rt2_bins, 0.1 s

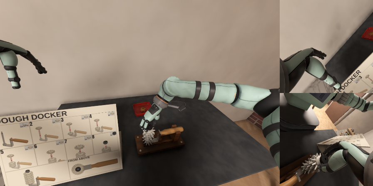R 435 -105 158, 0 -1 -100, -38 93 0, 30, tips 13 18 104, 21 61 105, 6 61 105. L 489 274 397, 0 0 -100, -100 0 0, 81, tips 13 10 103, 18 -89 104, 3 -90 105. Base. Camera 186 -14 530, 81 -13 -58, -14 -99 3

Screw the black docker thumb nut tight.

0 128 128 128 128 128 151 181 128 130 128 128 126 128 128 126 128 128 128 128 128 128 128 0 128 128 128 128 128 128 128 128 128 128 128 128
